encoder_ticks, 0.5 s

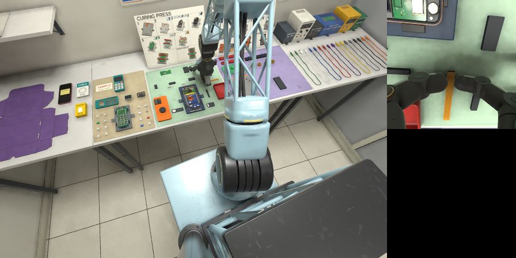R joints 20 42 4 109 -5 25 -8, 674 -182 17, 6 -1 -100, 99 -9 6, 8, tips 0 -18 158, 30 107 171, 0 14 160, -30 110 168. Torso joints 501. Base. Camera -1 178 831, 42 -18 -89, -39 -92 0
2276,2531,2095,3292,1991,2333,1962,8,0,-18,158,30,107,171,0,14,160,-30,110,168,501,0,0,2048

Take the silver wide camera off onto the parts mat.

2317,2502,2232,3344,1830,2367,1633,13,0,-19,158,30,123,158,0,17,160,-30,123,158,501,0,0,2048
